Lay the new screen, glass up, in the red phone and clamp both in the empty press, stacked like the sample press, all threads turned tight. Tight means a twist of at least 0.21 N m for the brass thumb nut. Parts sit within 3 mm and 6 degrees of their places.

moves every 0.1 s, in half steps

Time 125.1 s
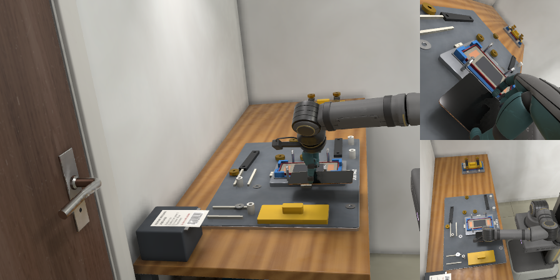C518 R549625547499600500529500596040t514503597i512576597m505537555e617575493

R490454630
R489480644502498504500
R491510632502498504500
R492532610
R496544573501498502500
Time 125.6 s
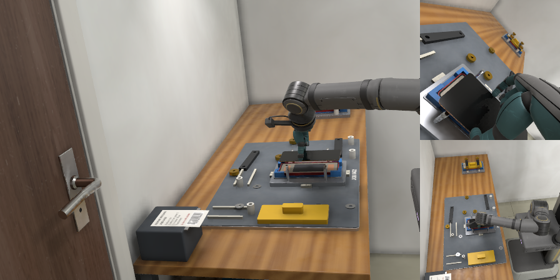C518 R547620569498600501528500596041t514503597i512576597m505538553e608571501

R497542545
R499530522
R500518511
R500510504
hold
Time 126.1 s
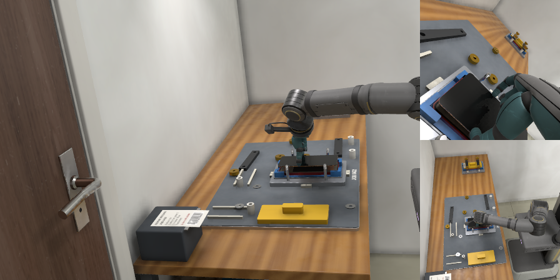C518 R546627577497600501527500596041t514503597i512576597m505538553e605572503

hold
hold
hold
R501502502498498501500
R501504502499496503500
R501508502t499515498
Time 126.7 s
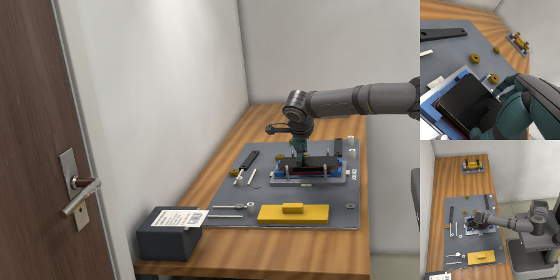C518 R546627577497600501526500597041t514503597i512576597m505538553e605572503

R501512502498496501500
R501514502
R499516503
R501514502500500500500
R501512502
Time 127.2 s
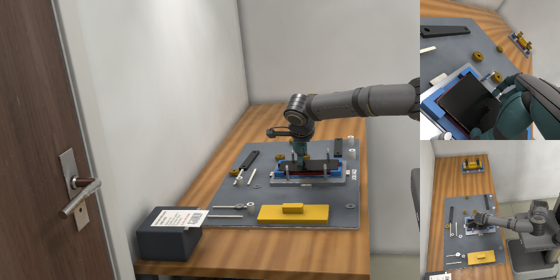C518 R546630577496600500525501597040t513503597i512576597m505538553e605572503

R501508502
hold
hold
hold
Rt499512499i501487499
R499498503t500504500i501496500
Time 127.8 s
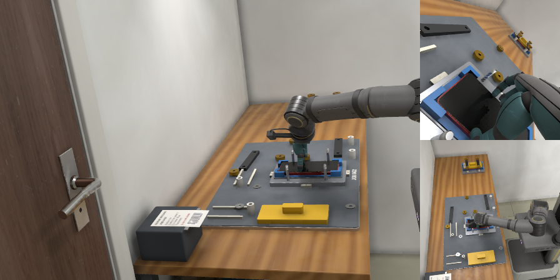C518 R546631577496600500525501597041t513503597i512576597m505538553e605573502

R501496502t500499501i500501501
R501494502t500499502i500502502
R501492502t500498503i500503503
R500488500t500496504i500504505m500499503
R499472498500498500500m500499506
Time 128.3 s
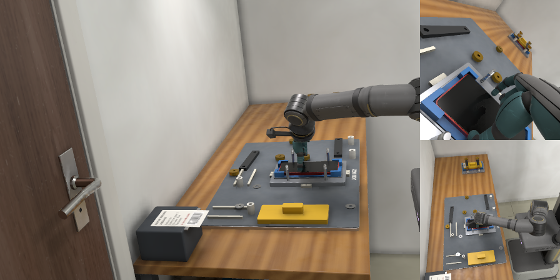C518 R546630577496600500525501597045t513501600i513579600m505538554e605572502

R498458496500496500500m500499506
R496454486500488500500i500499501m500500505
R493462479500482500500m500500504
R493476479500482500500
R496488486
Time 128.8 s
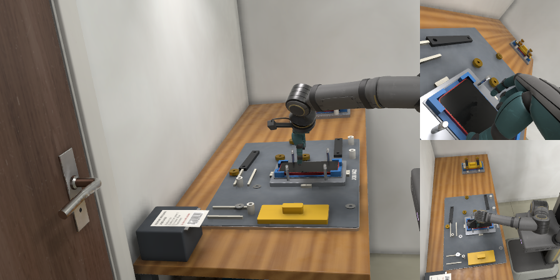C518 R545623574496600500517500599046t513499602i513580603m505537562e609569502

hold
hold
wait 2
Rm500500501
Rt500498501i501503501m500501510
Rt500496502i503506502m499510528
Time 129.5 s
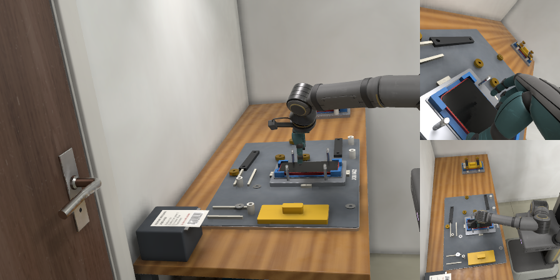C518 R545622573496600500515500599048t513498602i513582603m505536568e610569502

Rt500493502i504506502m498535540
Rt500493501i504505501m499546533
Ri503503500m500539516
Rt500497499m500525502
Rm500512499
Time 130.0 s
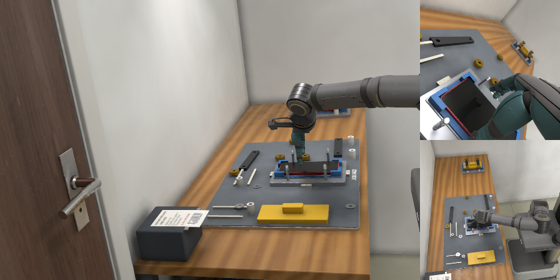C518 R545622573496600500515500599080t513490603i518589604m504583606e610569502

Rt500499500
hold
R501500502t500510501i500493501m500494500
R504502505499500498500t500512501i500487501m500488500
R509504505t500513501i500487501m500488500
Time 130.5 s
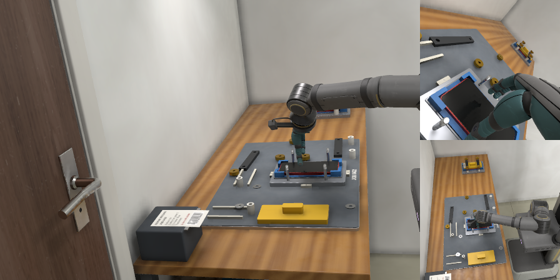C518 R546623573496600500515500599075t513495604i518582606m504583605e610569502

R512508508i500489500m500488500
R517510508501500497500t500506499i500496500m500495500
R519512509500500496500t500503498i500497500m500495500
R522514510t500498500i500498500
R520516511t500509500i500490499m500493499
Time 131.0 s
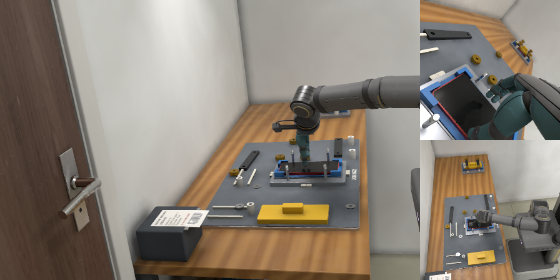C518 R549625575499600500515500599054t513504605i518571606m504572605e610569501

R517518510501500497500t500501500i500501500m499500500
R511520506t500511500i500496500m500498500
R506520504t500499499i500504500m500502500
R503518503t500499500
R501516502m500501500
